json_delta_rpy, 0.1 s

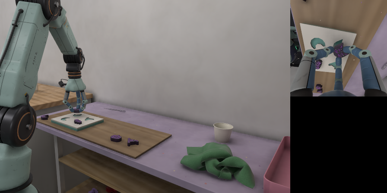R 335 259 61, 1 -1 -100, 97 -22 2, 28, tips 0 -22 146, 19 11 146, -18 11 146. Camera -215 -677 357, 72 65 -22, 67 -74 1

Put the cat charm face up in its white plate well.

{"arm": {"position": {"x": 0.2, "y": 0.9, "z": -1.4}, "grip": 0.09, "thumb": {"thumb_x": 0.0, "thumb_y": -1.3, "thumb_z": 0.4}, "index": {"index_x": 2.2, "index_y": -0.4, "index_z": 0.6}, "middle": {"middle_x": -3.5, "middle_y": 1.8, "middle_z": 2.1}}}
